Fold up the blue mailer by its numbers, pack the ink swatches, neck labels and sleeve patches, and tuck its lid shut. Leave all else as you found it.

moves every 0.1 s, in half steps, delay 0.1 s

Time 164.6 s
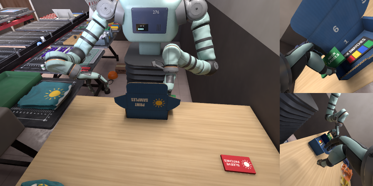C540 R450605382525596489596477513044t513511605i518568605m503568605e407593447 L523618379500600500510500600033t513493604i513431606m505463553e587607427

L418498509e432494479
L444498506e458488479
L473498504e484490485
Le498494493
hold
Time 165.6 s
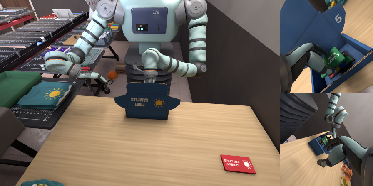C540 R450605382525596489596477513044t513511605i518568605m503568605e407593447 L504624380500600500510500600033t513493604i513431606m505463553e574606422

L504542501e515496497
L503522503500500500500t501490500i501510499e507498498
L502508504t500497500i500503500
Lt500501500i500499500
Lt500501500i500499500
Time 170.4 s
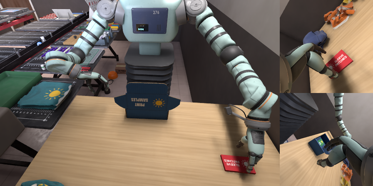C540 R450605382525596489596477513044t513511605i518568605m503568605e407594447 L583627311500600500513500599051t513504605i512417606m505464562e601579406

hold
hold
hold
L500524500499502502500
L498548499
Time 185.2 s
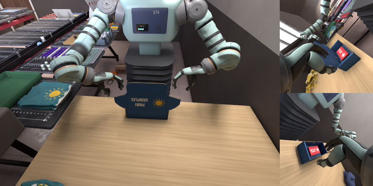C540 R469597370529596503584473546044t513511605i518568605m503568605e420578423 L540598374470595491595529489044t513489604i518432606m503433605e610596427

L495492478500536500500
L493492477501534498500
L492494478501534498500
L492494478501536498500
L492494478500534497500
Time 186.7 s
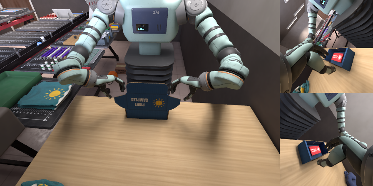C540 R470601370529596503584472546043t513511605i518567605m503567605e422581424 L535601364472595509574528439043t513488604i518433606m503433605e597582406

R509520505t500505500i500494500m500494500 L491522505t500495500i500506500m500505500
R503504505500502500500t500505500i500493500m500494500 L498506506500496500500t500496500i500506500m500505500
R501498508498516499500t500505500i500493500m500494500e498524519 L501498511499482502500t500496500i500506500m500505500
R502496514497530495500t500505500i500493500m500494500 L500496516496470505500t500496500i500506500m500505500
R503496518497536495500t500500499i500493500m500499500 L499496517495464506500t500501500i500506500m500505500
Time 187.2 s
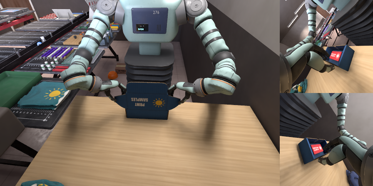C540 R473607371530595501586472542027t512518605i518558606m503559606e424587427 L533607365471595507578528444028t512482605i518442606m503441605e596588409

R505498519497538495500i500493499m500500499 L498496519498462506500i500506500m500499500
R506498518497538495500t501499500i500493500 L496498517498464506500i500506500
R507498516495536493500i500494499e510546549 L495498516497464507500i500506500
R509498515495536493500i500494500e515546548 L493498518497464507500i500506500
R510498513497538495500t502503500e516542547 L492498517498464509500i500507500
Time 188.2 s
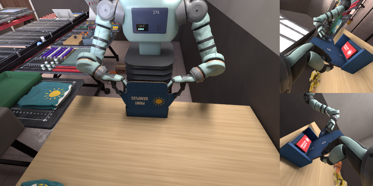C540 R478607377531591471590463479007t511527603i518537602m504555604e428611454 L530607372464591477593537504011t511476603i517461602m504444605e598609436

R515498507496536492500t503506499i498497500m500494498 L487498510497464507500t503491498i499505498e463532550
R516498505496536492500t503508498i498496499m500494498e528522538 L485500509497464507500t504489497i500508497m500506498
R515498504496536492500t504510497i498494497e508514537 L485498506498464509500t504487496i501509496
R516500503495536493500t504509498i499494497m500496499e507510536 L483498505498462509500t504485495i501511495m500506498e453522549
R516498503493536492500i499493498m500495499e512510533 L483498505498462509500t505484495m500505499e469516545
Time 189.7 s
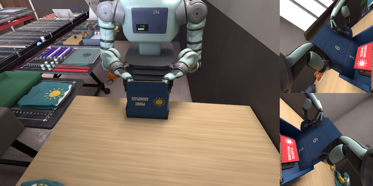C540 R485607378517584449553449433011t509524603i516541603m504554604e441620472 L523607374474584453565552556011t509477603i516460603m503447604e581621459

Lt502500500m500501500
R499498502t503497500i500503501m500501501 L502498501t502501500i500497500m500499500
R493496505t504491501i501517502m500508501e480496502 L507498503t504508501i500484502m500492501e513498500
R488496508t504489501i501518502m500509501e468494502 L515496507t505510501i501481502m500491501e527496498
R481492508t504491501m500508501e463492501 L519492505t505510501i502485501m500493501e537494496
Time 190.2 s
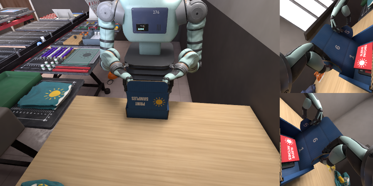C540 R484607378517584449553449433021t511519604i516548604m504556605e439619472 L523607374474584453565552556019t510481603i515454604m503445604e582620459

R477488507501500498500t503494500i501506500m500506500e461490497 L523488500502500501500t504507500i502492500e537492489
R478476502512500492500 L522476498513500506500e527488470
R480464499524500483500t502499500i500501500 L518464497527498511500t502501500e516486451
R480462497528502478500t500503500i500501500 L518464494532496515500t500496500i501501500e513486449
R480470497528504478500t499508500i500497500m499499500 L519470492533496516500t499486499i500506499m500502499e512486456
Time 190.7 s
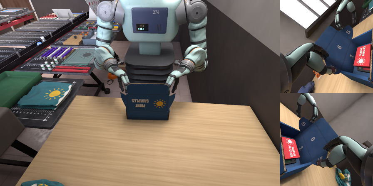C540 R479602379523587457550452428042t515509604i518562605m504566605e430616468 L529602374470587461563548561041t515491604i517438605m503437605e590618453

R480480497528508478500t499516498i500492498m500496499 L522478492532492518500t498497500i500499500m500499500e513488467
R477488497526510477500t498504500i500501500m500497500 L523486493529490518500t498498500i500499500m500500501e513490480
R474494497524512476500t499505500i500499500m500497500 L525494492529488518500t499501501i500496501m500499501
R473496496524512476500t499496501i500505501m500500501 L523498490529488518500
R474500494524514476500 L523500490526488518500i500499500
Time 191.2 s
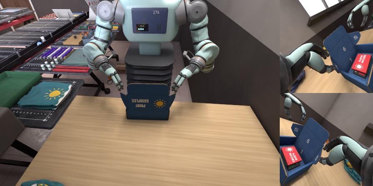C540 R473598378540589478535463414029t513519604i518559605m504562605e426613461 L534598372457589485549537579034t513485604i517438605m503438606e594614445

R474500494524514476500 L526500490526486518500
R474500494523512478500 L526502490529486518500
R474502494523514478500t500503500i500497500m500497500 L523504490527488517500t500496500i500502500m500503500
R482512493519516479500i500498500m500499500 L516510490523486516500t500494500i500504501m500505500
R491520492517516483500t501510498i500494499m500497499e517510508 L508518491519484515500e484510510
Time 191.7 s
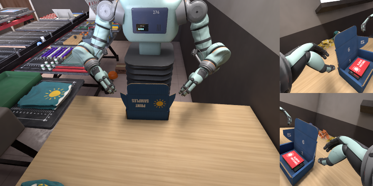C540 R466599376558581492516479404032t513517605i518561605m504562606e422611460 L541599369442582502534521592033t513483605i517438605m503438606e598612444

R495524493515516484500t500501500i500499500m500498500e521512506 L505524491520482513500i500501500m500502500e480512512
R495524493515516484500t500506499i500495499m500497499e517510508 L505524491518482512500i500502500m500501500e484510510
R493524492515516484500t500499501i500499500m500498500e515508507 L505524491518484512500e486508512
R493522492515516484500t500503500i500498500 L503522493518484512500i500502500
R497518495513514487500t501510497i500494498m500496499 L502518494514486511500
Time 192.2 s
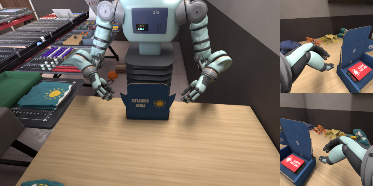C540 R464605374569572494499493400021t513524604i518556605m504558605e426613463 L542605366431572507516507598024t513478605i517442606m503442606e594615446

R497512497508510491500t500498500i500501500m500499500 L503512497509492508500
R497504500504504495500i500503501 L501504498505496504500
hold
hold
hold
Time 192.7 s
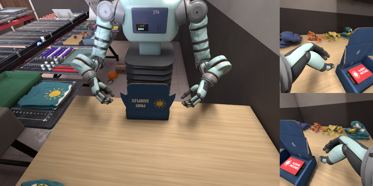C540 R464609372574567494491501400022t513523604i518557605m504557605e428614464 L542609365426567507509499600023t513478605i517443606m503443606e592616448

L500498503
R503498500
R508498491500498500500
R515498484500496500500 L496496502
R537498486 L470498502500498500500
R555500493 L445500505498496499500
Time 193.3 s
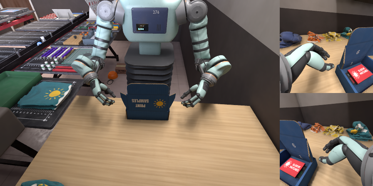C540 R467609370574567496493501400023t513522604i518557605m504557605e428613461 L541609365426567507509499600023t513478605i517443606m503443606e592616448

R551500497e536508490 L447498506498496499500
R540496501 L459498506
R536496500 L465498505e487502494
R534496499e505500494 L468498505e502498491
R537498499e495496493 L463498504e496498492
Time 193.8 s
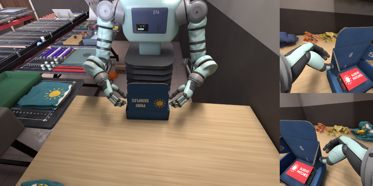C540 R479609369574567495493501400023t512521604i518557605m504557605e436615459 L529609366426567505507500600023t512478605i517443606m503443606e585617447

R540498499t501503500i500497500m500498500e502496491 L461496504t500497500i500505500m500503500e483500492
R540498499t501505500i500495500m500496500e502496488 L459496503t501494500i500507500m500506500e489498488
R537496499t501500500i500495500m500496500e494494488 L462498503t501500500i500507500e501496486
R524496496i500499500m500496500e496494489 L476498501t502501500i500501500m500506500e502496488
R510498498m500495500 L490496500i500499499m500506500
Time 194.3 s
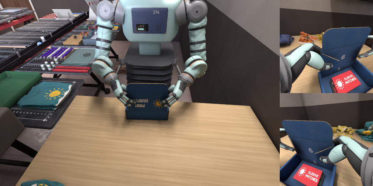C540 R489609368574567495493501400018t511523604i518553606m504554605e435614456 L519609366426567505507500600016t511477605i517448606m503448606e584616444

R504498498 L496498499t502498499i500503499m500501499
R503496497t502504499i500497499m500500499 L497498497t502489497i500509497m500502498
Rt502512498i500491498m500499499 Lt503481494i500513496m500503497
Rt503519495i499487496m500496498 Lt503479493i499514495m500506497
Rt502518494i499489496m500495498 Lt501484495
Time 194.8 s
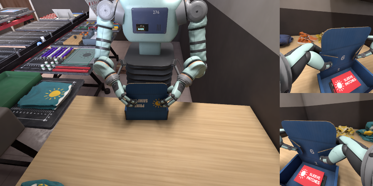C540 R490609367574567495493501400011t512527603i518549605m504551605e435613454 L518609365426567505507500600004t513469603i518454604m503452604e584616443

Rt501509497i500494498m500497499 Lt500493498i500507498m500501500
Rt500500499i500499500m500501500 Lt500498499i500502499m501500500
Rt500496501i500502501m500503501 Lt500501500i501500500m500499500
Rt500495501i500503500m500503501 Lt500501500i500499500m500498500
Rt500495501i500503500m500504501 Lt500502500i500498500m500497500
Ri500503500m500503500 Lt501502499i500498499m500497500
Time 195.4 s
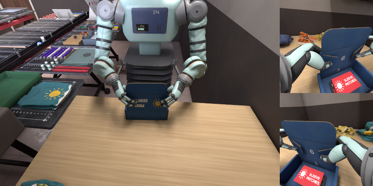C540 R490609367574567495493501400011t512527603i517550605m504551605e435613454 L518609365426567505507500600006t512471603i518452605m503452604e584616443

Rt500498500 Lt501503499i500497499m500497500
hold
Lt501501500
Rt501500500
R497498503 L503496503
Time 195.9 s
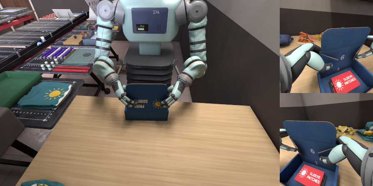C540 R490609367574567495493501400018t512523604i517553605m503554605e435613454 L518609365426567505507500600015t512475603i518448604m503448604e584616443

R480498509i501499499 L521496506
R460498514t501501500 L539496508t502498500i500501500
R452496512 L549496506
R447494509i500498500 L554496503i500502500
R445494507t500502499 L554496500t500498500
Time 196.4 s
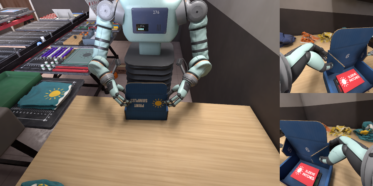C540 R482609369574567495493501400018t513523604i518553604m503554605e430613457 L525609366426567505507500600014t514475603i518448604m503447604e589616445

R449494506 L550494499t499500501i500497501m500498501
R471496505t500501500i499503500m500502500 L531494499t499502501i500495501m500497501
Rt500499501i499505500 Lt499504501i500495501m500496501
Rt500498501
Rt500498501i500503501m500501501 L499498502i500498500
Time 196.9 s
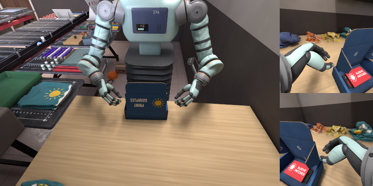C540 R472608370574567495493501400018t513524603i518554604m503556605e424611460 L535609366426567505507500600018t513475604i518445605m503445605e597614446

Lt500502501
Rt500499500m500501500
R493476505497500503500t500499500 L504504501500508500500t500506500i500495500m500494500
R483440512495500509500e476482486 L508514499500522497500t500511500i500489500m500489500
R486420514493502515500t500503500i500498500m500499500e470474473 L510520498500532497500t500515500i500485500m500485500
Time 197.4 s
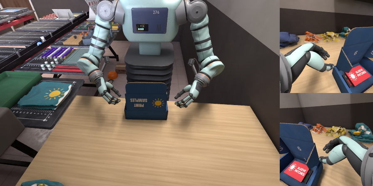C540 R471605370573568495493500400023t513522604i518557605m503557605e423611459 L536610365427567509512500599028t513481605i518441605m503440605e597613446

R502424510490502525500t501509498i500494498m500497499e477470461 L510522498500534497500t500517500i500483500m500483500
R516434505488502531500t500502500i500498500m500499500 L505522497498534496500t500518500i500482500m500482500
R523440503488502531500t500498500i500501500 L497522497497534497500t500518498i500486499m500483500e496488466
R524444502488502531500 L487522500497534497500i500491499e486490466
R526446503487502533500 L479522501498534496500i500494499m500494500
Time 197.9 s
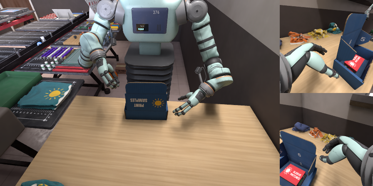C540 R473587371553584485492487401018t513525604i518555605m503556605e417602448 L537617365435570531543500590080t513507604i518415605m503414605e601609439

R539454503487504533500 L473522502498534496500
R554466500488506531500 L469522501495534496500
R572478499488508531500 L466520501495534496500
R589490497486508530500 L463522501497534495500
R601496496485508532500 L469520501498530496500
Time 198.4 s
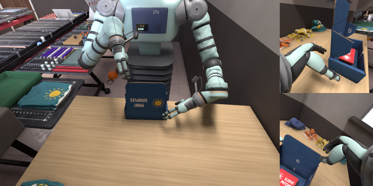C540 R487579370524593472493473404020t513523604i518556605m503556605e425593432 L529624365451573548570501571081t513511603i518412605m503410605e595605428

R603498496485508532500 L474512500497524497500
R591498499487508526500e577470459 L483506502497514497500
R567498500489506520500e550466466 L492500504498506499500
R538498500493504512500e532480482 L497496503
R513496503
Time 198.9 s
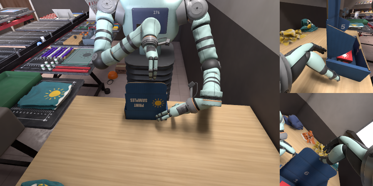C540 R510579368498592460494460409020t513523604i518556605m503556605e448587420 L524627365460574554581500559081t513511603i518412605m503410605e589603421

R500496503
R497498503
hold
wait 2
L499498502
hold
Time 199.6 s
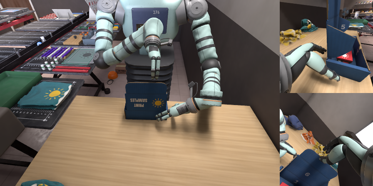C540 R511579368497591459494459409020t513523604i518556605m503556605e450587419 L524627365460574554581500559081t513511603i518412605m503410605e589602421

hold
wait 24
R499498502 L496496505
R497508497506500499500 L487498516501498498500
R495516493510500500500t500501500i500498500m500498500 L482502526
R497522495507500501500t500503500i500496500m500496500 L487500523
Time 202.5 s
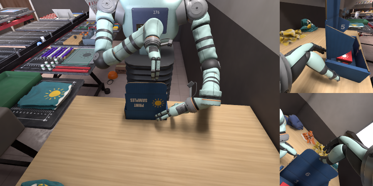C540 R511580368498592461494461408020t513523604i518556605m503556605e450587419 L523627366460574554580500560081t513511603i518412605m503410605e589603422

R498524499i500496500m500496500 L493498515
R497524500t500503500i500496500m500496500 L497498510
R497524500498500499500t500503500i500496500m500496500 L498498509
R499514502493500499500i500496500m500496500 L498498506
R499502504487498500500t500503500i500495500m500496500e481492498
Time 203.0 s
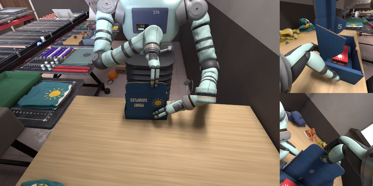C540 R510587367497593464494464407011t513527604i518550605m503550605e447588421 L521628370460574554580500560081t513511603i518412605m503410605e590605424

R499498507484498500500i500495500m500495500
R499498507484500500500t500503500i500495500m500495500
R500500510482500501500t500503501i500495500m500495500
R499500514479500501500t500501501i500498500
R499500514479500501500t501510496i499491496m500497498
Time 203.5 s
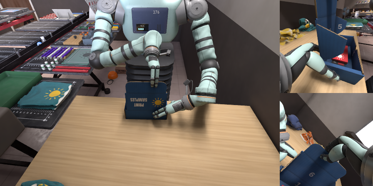C540 R511588367497587450495450413002t513530604i518545606m503544605e443588421 L521628370460574554580500560081t513511603i518412604m503410605e589605424

R499502514480500502500t503523489i498482491m501495496e487498500
R498504512480500502500t504533482i498478487m501493495e488496498
R498502512480500502500i498482489e490498500
R500502513479500501500i498481489m500491495 Li500498499
R500502513479500501500
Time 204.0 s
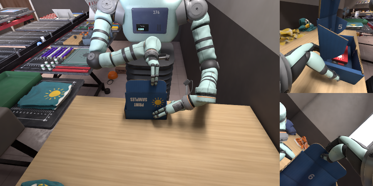C540 R511589370496576435496435424000t513532603i518542605m505543604e440588422 L521628370460574554580499560081t513511603i518412604m503410605e589605424

R500502513480500502500t504529484m499490495
R498502512480500502500
R498504512479500501500 Li501497499
R498504512479500501500
R498506512479500501500
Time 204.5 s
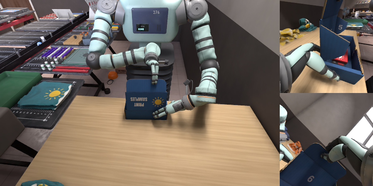C540 R511589373495562422496422438000t513532603i518542605m507542605e439589423 L521628370460574554580500560081t513511603i517411604m503410605e589605424

R500506510479500501500e498498499
R501506508479500501500e500496497 Li500501500
R499506507480500502500m498489493
R499506507480500502500 Li500501501
R499508507478500502500
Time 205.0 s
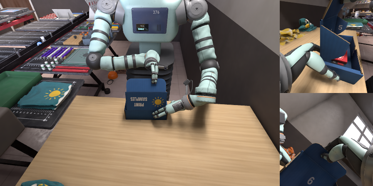C540 R511591375495546412497411454000t513532603i518542605m505543605e439590424 L521628370460574554580500560081t513511603i518411604m503410605e589605424

R498512509473500502500t505529484m502491495
R498518512470500502500
R498520512479500501500
R501522511490500500500t504528485i498479489m498488493 Li500502501
R501524508496500502500e506508505 Li501502501
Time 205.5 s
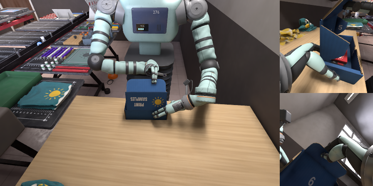C540 R511594378495525403498403475000t514534603i518543605m507543605e440593426 L521628370460574554580499560081t513511603i517410604m503410605e589605424

R501526506496500502500e506506505
R498528499t504526486i498478488m501488494e507510508
R497528497497500500500t505527485m501490495e507510508
R498526496494500501500
R497522495t504523489i499485492m503492496
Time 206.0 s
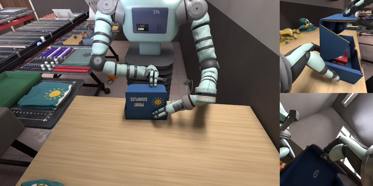C540 R511600379495520402499402480000t513532604i517542605m501543605e441595427 L521628370460574554580500560081t513511603i518410604m503410605e589605424

R497508497507502498500t501508497i500494498m501497499 Li500502501
R499488502518502497500t499500500i500499500m500499500
R499470502530500498500t499499500i500500499m500500499
R499458502535500498500t499498500i499501499m500501499
R499450507538500497500t500498499i500502499m500502499e492484488
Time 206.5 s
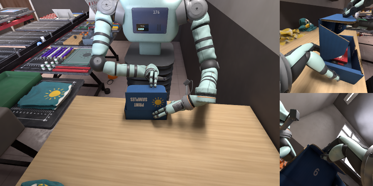C540 R511599379494528404499404472002t513530604i518544606m501545605e440595428 L521628370460574554580500560081t513511603i518411604m503410605e589605424

R500448513538500497500t500495500i500507500m499507500e498490490
R498460509535500498500t500490500i500513499m500512500e503498497 Li500499500
R497472500532500498500t500485501i500516500m501515501e507502501
R498478496532500498500i500514500m501513500e512504502
R499480494534500496500t500493500m502508500e517506504
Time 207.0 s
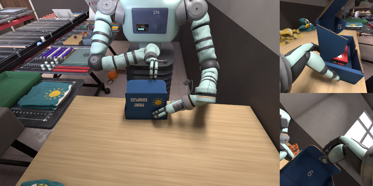C540 R511589381495560420497420440023t513521604i517556605m501557605e440594426 L521628370460574554580500560081t513511603i518412604m503410605e590605424

R498480493534500496500t500498500e523508503
R498480490534500499500e527508501
R496480486534502499500e533506501
R497480482532502498500
R498484478532500498500
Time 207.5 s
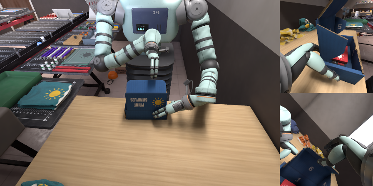C540 R511585378496583444495444417038t513514604i517565605m503564605e447596427 L521628370460574554580499560081t513511603i518412605m503410605e589605424

R498488473534500496500
R498500468534500496500
R495510465532500498500e520484485
R495514471524500499500e505480481
R495512478517500498500e497482485
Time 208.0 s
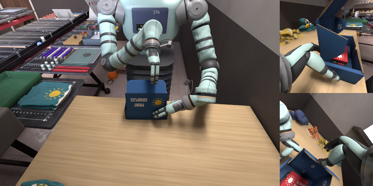C540 R510585370498597475494474403038t513514605i517565605m503564605e457594425 L521628370460574554580500560081t513511603i518412605m503410605e589605424

R496506489508500499500e495488491 Li500499500
R498500499503500500500 Li501499500
R497498503
hold
R497500500
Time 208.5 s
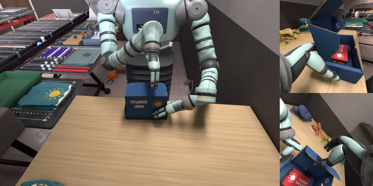C540 R510587367499599483494483402039t513513605i517565605m503564605e458592424 L521628370460574554580499560081t513511603i517410604m503410605e589605424

R497514497497498500500t499501500e469490491 L497498503500498500500
R497530500497496500500e449484487 L498498506500496500500
R499540530498496499500e447492496 L498496506500496500500
R501546562t500502500e451500504 Li501501501
R501550562e458506507
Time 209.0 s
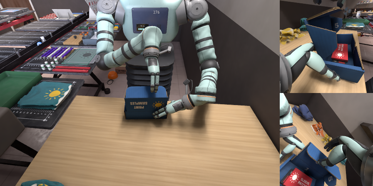C540 R510593369499598482496482402039t512513605i517565605m503565605e450590422 L521628370459574553579499562081t513511603i518410604m503410605e590606426

R500552548e473514514
R501556531e481518518
R499570514507500501500e482516516 Li500501500
R498564499514500501500t501500500i501503503m500503502 Li502506503
R499548489520500501500t500499500i501512504m500509504 Li506511505
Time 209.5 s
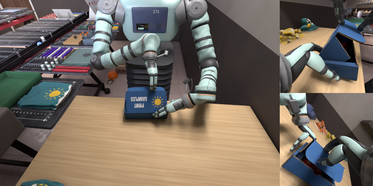C540 R511604382500598480496480402029t512515605i517554602m504558602e443593426 L521628371458574552578499563081t513511603i512402599m503410605e590605425

R499536492518500499500i501521506m500506502 Li507515507
R498526496516500500500i502528507m500501500 Li507517508
R498514499510502500500 Li505514506
Rt501504500i500502500 Li503510503
R499498502500500500500t501507500i499495499
